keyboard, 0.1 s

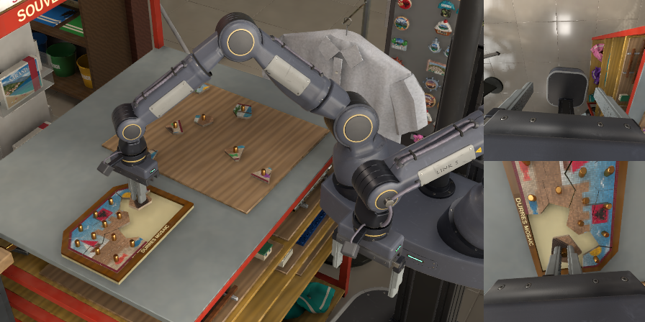R -270 1201 1337, 0 100 0, -83 0 56, 10. L 217 1045 935, 0 100 0, -78 0 62, 110. Base. Camera 1281, -1 63 77, 100 1 0

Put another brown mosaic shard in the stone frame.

R> a2 f1 s5 q4 x10
